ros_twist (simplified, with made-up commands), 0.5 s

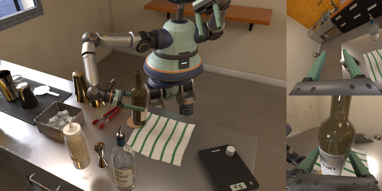R 407 -350 149, 33 91 -27, 94 -34 1, 76. L 549 -147 530, 84 -27 -47, -52 -65 -56, 52. Camera 1181 -593 821, -75 24 -61, 32 95 -2

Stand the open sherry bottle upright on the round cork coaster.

right_twist: {linear: {x: -0.062, y: -0.024, z: -0.029}, angular: {x: 0.00, y: 0.01, z: 0.16}}
right_gripper: {position: 0.066}
left_twist: {linear: {x: 0.000, y: 0.000, z: 0.000}, angular: {x: 0.00, y: 0.00, z: 0.00}}
left_gripper: {position: 0.052}
